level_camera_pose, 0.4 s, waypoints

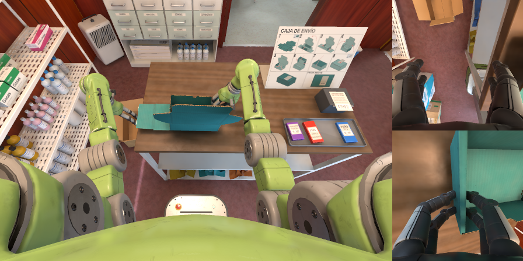R 109 682 468, -33 95 -2, -94 -33 -3, 3, tips 18 -8 146, 18 11 146, -18 11 145, -18 -8 145. L -377 715 420, -2 100 -1, 100 2 3, 126, tips 19 74 147, 18 -74 147, -18 -74 147, -18 74 147. Base. Head 0 63. Camera 737, 0 89 45, 100 0 0
R527671367467595498406467497003t500500500i500500500m500500500r500500500 L406679355498600499600502503126t500500500i500500500m500500500r500500500 B500500500 E500500

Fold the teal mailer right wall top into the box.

R527671367467594498406467497000t500523487i500465477m500468482r500530482 L409679355500600499600501503126
